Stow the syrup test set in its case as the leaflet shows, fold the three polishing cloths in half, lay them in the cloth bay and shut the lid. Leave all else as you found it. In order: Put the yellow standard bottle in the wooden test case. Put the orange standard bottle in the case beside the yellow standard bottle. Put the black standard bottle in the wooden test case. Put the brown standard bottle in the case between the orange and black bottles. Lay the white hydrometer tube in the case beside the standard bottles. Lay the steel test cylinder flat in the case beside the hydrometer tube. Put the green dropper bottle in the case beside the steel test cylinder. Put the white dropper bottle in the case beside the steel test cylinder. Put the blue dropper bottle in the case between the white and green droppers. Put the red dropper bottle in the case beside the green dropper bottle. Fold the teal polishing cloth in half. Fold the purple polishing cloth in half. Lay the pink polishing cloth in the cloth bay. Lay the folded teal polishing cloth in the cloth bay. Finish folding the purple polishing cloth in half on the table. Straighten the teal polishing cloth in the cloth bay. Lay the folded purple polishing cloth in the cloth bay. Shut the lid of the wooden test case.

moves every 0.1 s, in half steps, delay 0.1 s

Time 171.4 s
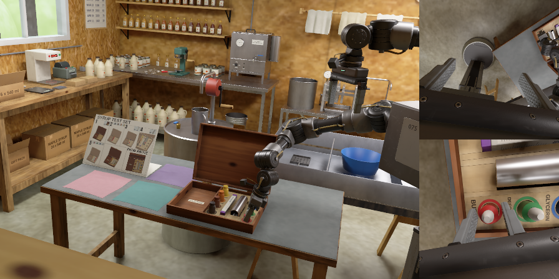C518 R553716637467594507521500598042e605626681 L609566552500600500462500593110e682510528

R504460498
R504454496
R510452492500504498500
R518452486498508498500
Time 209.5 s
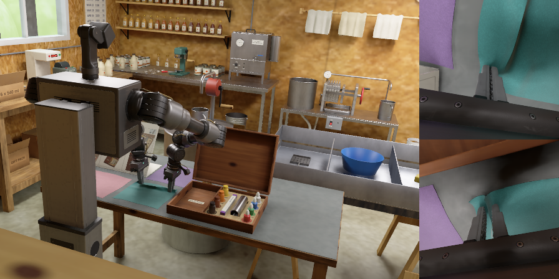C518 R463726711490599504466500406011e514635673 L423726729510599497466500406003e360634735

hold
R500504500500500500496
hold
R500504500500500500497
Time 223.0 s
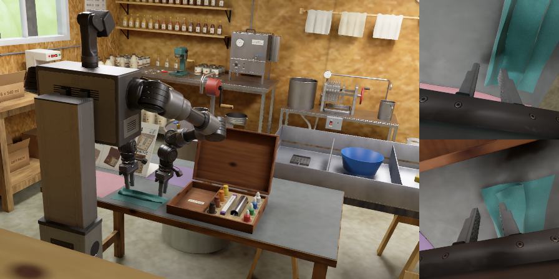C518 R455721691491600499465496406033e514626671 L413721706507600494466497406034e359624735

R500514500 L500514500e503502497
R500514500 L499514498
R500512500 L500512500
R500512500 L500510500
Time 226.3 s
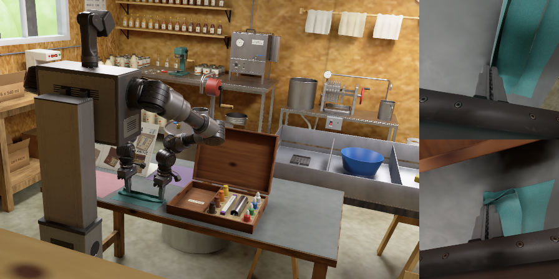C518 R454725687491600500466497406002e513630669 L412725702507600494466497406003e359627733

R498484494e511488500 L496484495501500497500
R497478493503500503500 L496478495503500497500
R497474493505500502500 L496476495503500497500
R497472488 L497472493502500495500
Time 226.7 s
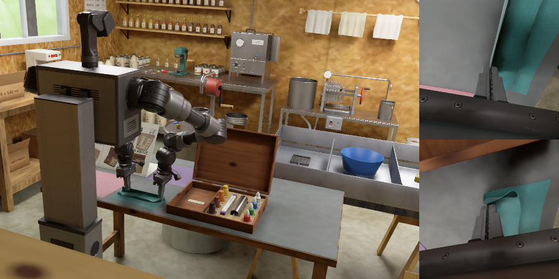C518 R453722686490599501466498406002e515628669 L411723701509599495466499406003e358626734

R497470486503500501500 L496470489
R496468484501500502500 L494468485500500496500
R493466483501500504500 L493468483
R493466481 L493466481499500496500e498480512
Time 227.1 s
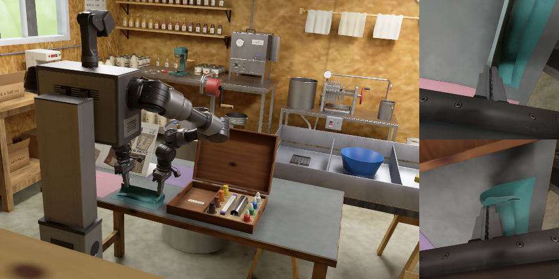C518 R452716683488599504466499406002e517626668 L410716699513599496466501406003e356624736

R492464480501500504500 L491464478
R493464477 L491464478499500498500
R493464477501500504500 L491464478499500498500
R493464477 L491464478499500496500
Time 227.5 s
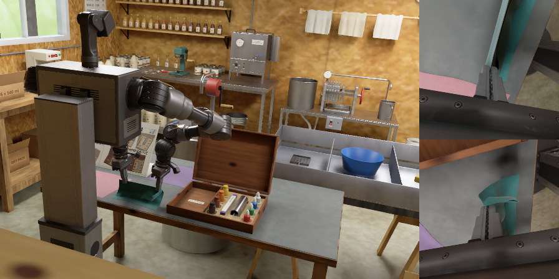C518 R451708679486599505465500406002e519623667 L409709695515599496466501406003e356620738

R492464480501500504500 L491464478
R492464480 L490464480499502496500
R492464480501500504500 L492464480
R492464480 L492464480499500496500
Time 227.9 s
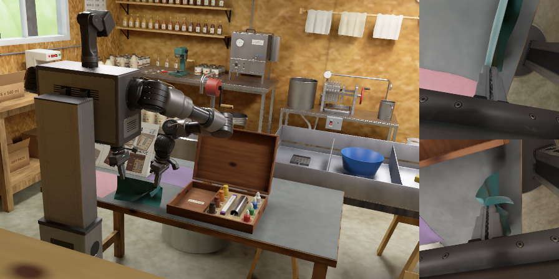C518 R449701675483598506466500406002e521620668 L407701690518598495465501406003e357617739

R492464480501500504500e501476514 L492464480
R492464480 L492464480499500496500
R492464480500500504500e500468522 L492464480e520462507
R495468481e497464525 L493468481497500499500e527452509
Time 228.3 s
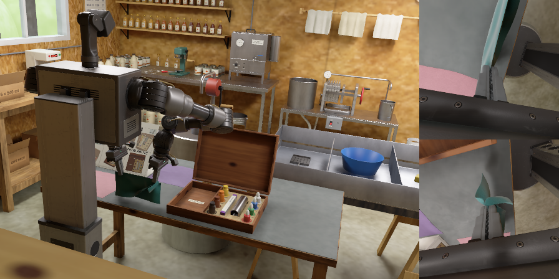C518 R448694671481598507465500406002e521616671 L406694686520598494466501406003e358614740

R496470484501500502500e496468523 L494470485499500498500e524456506
R497478488501500502500e495480515 L496478489e512474504
R497486493e498490507 L496486491499500498500e507488502
R498494494e500496504
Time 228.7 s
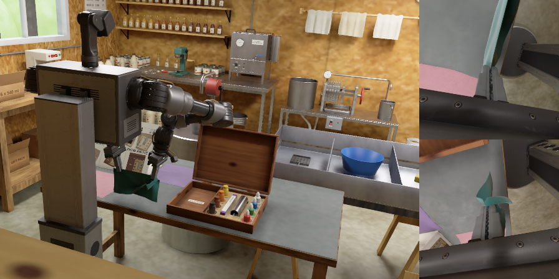C518 R447689668479598508465500406002e520610675 L405689683521597493466501406003e363606741

L497498499
R500500500
hold
hold
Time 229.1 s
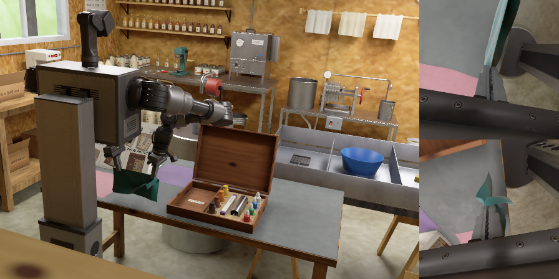C518 R446688668479598507465500406002e520610675 L405688683522597493466501406003e363606741

hold
hold
hold
hold
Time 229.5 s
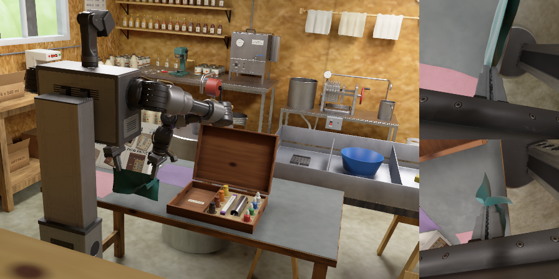C518 R446688668479598507466500406002e520610675 L405688683522597493466501406003e363606741

hold
hold
hold
hold
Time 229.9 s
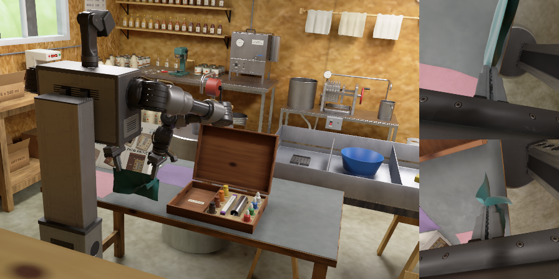C518 R446688668479598507466500406002e520610675 L405688683522597493466501406003e363606741

R499502498 L499504496
R498508494 L498508494
R497514488 L496514489
R495520483 L492520486
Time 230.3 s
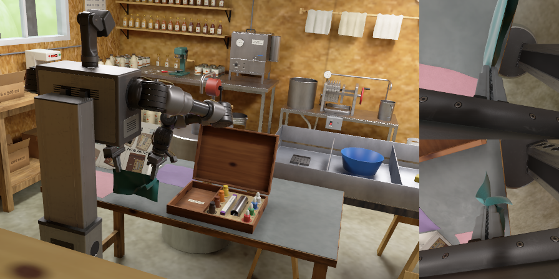C518 R446689667479598507466500406002e520611675 L404690682522597493466501406003e363607741

R495524481 L492524484
R493526481 L493526483
R496526484 L494526485
R498526490498500501500 L494526491498500501500
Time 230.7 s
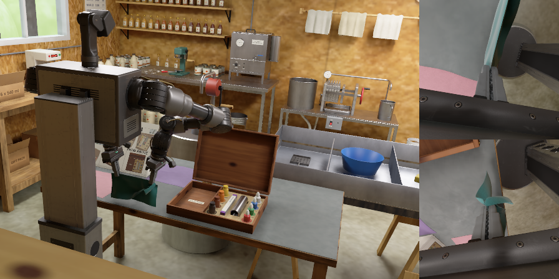C518 R445694664479598507466500406002e519616673 L403694679522597493466501406003e363612739

R503524501496500501500 L498524501496500501500
R504522511494500502500 L502522510493500503500
R507520517493500503500 L505522517493500503500
R508520520491500504500 L507520523493500503500
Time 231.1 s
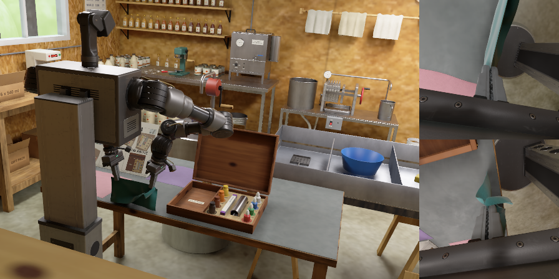C518 R445698664478598505466497406002e521620668 L403699679521597490466498406003e360616738

R509520522491500504500 L507520523491500504500
R509520522493502503500 L507520523491500504500
R509522522493502503500 L507522523491500504500
R509522522491500504500 L507520523491500504500
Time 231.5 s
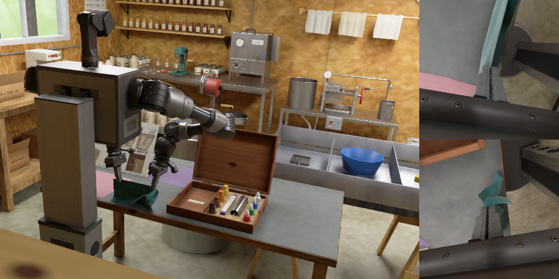C518 R447703668476597499465491407002e523620665 L405703684518597484466491407003e354618739

R509522522489500504500 L507520523491500504500
R511520522489500504500 L507520523491500504500
R510520520491500504500 L507520523491500504500
R511520522491500504500 L507520523489500504500
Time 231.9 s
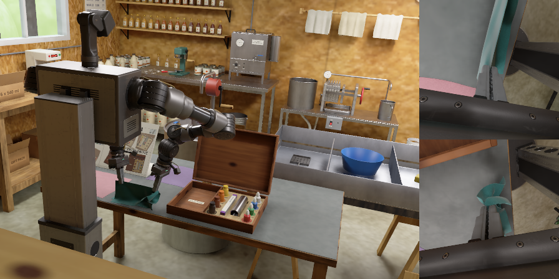C518 R448707672473596493466484407002e523620664 L406707687516596478466485407003e350620739

R509520522490500502500 L507520523489500504500
R509520522490500502500 L507520523489500504500
R509520522491500504500 L507520523491500504500
R508520520489500504500 L507520523491500504500
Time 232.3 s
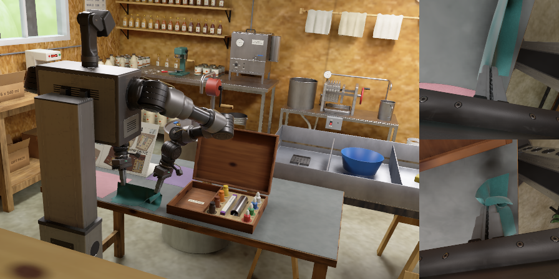C518 R450712677471595486466476409002e522621665 L408712692513595470467476409003e349621739

R511520522489500504500 L507520523491500504500
R511520522491500504500 L507520523491500504500
R509520522491500504500 L506520521491500504500
R508520520490500502500 L506520521491500504500
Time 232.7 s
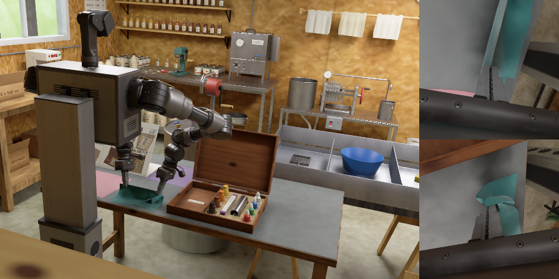C518 R451716681468593479467469411002e520622667 L409716696511593464467470411003e350622738

R508520520490500502500 L507522523491500504500
R511520522490500502500 L507522523489500504500
R510520520491500504500 L506520521491500504500
R510520520491500504500 L506518521491500504500
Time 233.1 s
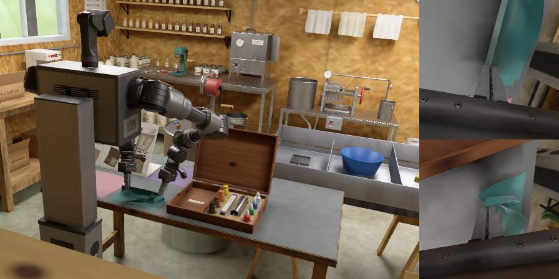C518 R453720685466590473468462413002e516624671 L411720701508590458468462413003e353624737

R506516515493500503500 L504514516
R504508509 L503508512496500501500
R501504504 L500504506
L501502502498500501500
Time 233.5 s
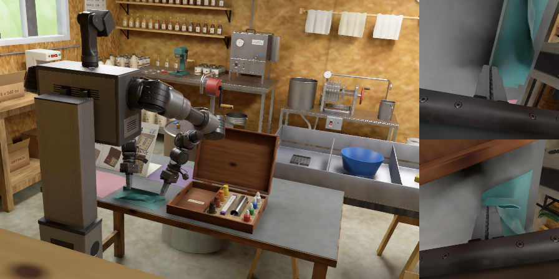C518 R454723688465588469469458415002e513625673 L412723703507589454468459415003e356625735

R502500499 L500500500
hold
hold
hold
hold
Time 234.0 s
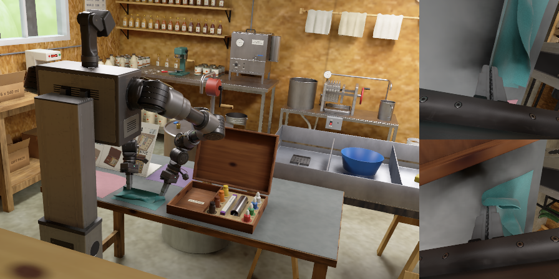C518 R454723688465588469469458415002e513625673 L412723704507588454468458415003e357625735

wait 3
R503498501499500498520
R503496503
R502494506
R502494506500500500500
R500494506
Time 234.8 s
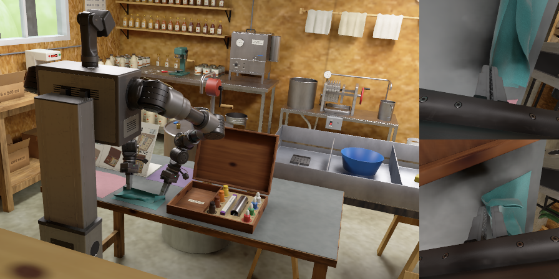C518 R454722688465589469468458415010e512625674 L412723704507588454469458415003e357625735

R502494506
R502492506
R502490506
R502486510e502484510
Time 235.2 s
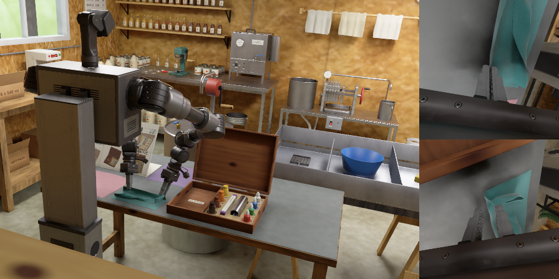C518 R455721689465588469468458415022e513624674 L412723704507588454469458415003e357625735

R503482514500500500503
R502478516504500499500
R500478515510500494505
R492482512519500488500
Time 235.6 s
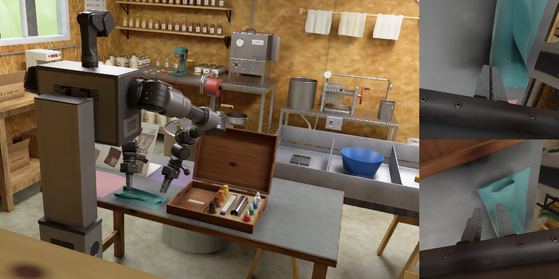C518 R455718692465589470468459415025e513621676 L412723704507588454469458415003e357625735

R485482510524498484500
R481484507528498483500
R480484510529498482504
R480484508529498482500
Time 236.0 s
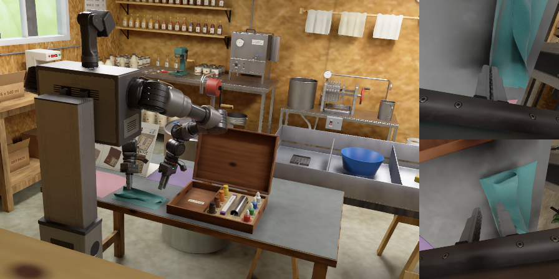C518 R453714694474595484466475409028e515618676 L412723704507588454469458415003e357625735

R482484509528498483500
R487488505521498487500
R491492504514500492500
R496496501507500497500
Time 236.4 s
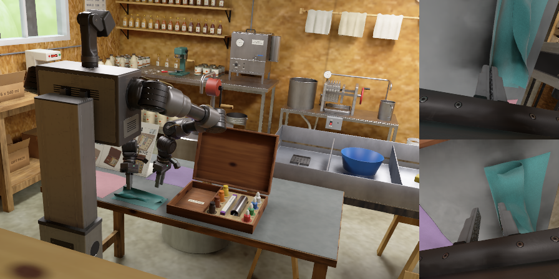C518 R450711696486599501465496406032e513618677 L412723704507588454469458415003e357625735

R498498501
hold
hold
R501506497499500498500
